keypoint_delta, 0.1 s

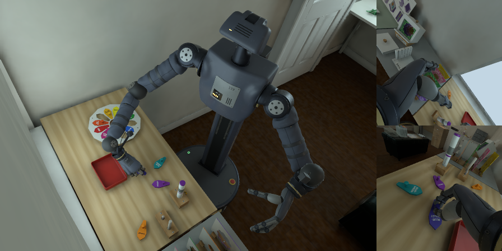R -89 1291 705, 27 95 17, 73 -9 -68, 7, tips 15 36 125, 24 59 126, 7 57 126, -10 40 63, -21 39 57. L 320 870 352, -89 45 11, -6 -35 94, 96, tips 15 12 123, 21 -106 124, 4 -106 125, -13 -107 122, -28 -104 102. Base. Camera 1317, 10 78 61, 99 -12 0

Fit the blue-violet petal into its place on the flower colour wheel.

R500499500505499495495500505t500505499i499498499m500499499r500500500l500500499 L500500500 B500500500
